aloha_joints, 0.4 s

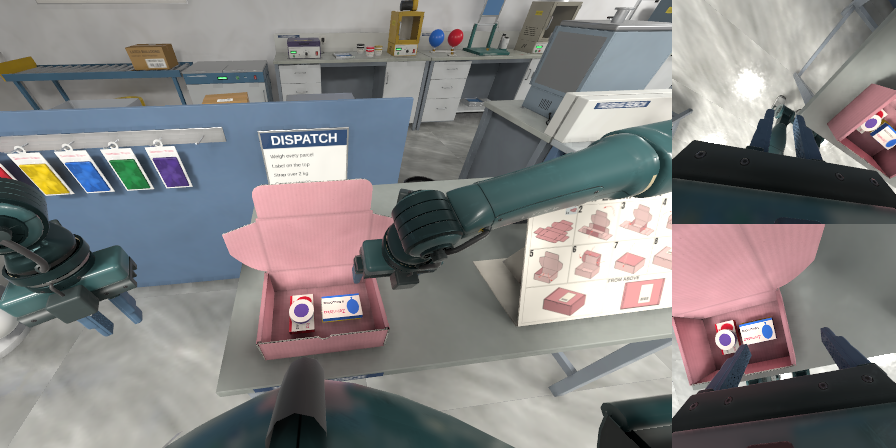R joints 106 40 -113 134 -112 74 -83, 384 -131 979, 37 -1 -93, 0 -100 1, 98. L joints 81 77 -81 130 -90 92 -102, 333 300 992, -1 0 -100, 42 -91 -1, 28. Torso joints 425. Base. Head -6 42. Camera 112 -9 1359, 74 -8 -67, -11 -99 0
[1.422, 1.346, -1.407, 2.271, -1.577, 1.614, -1.782, 0.25, 1.856, 0.705, -1.975, 2.330, -1.951, 1.297, -1.450, 0.89, 0.425, 0.000, 0.000, 0.000, -0.106, 0.734]

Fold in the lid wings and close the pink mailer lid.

[1.370, 1.339, -1.385, 2.106, -1.438, 1.448, -1.780, 0.64, 1.748, 0.688, -2.042, 2.300, -2.107, 1.258, -1.405, 0.49, 0.425, 0.000, 0.000, 0.000, -0.106, 0.734]
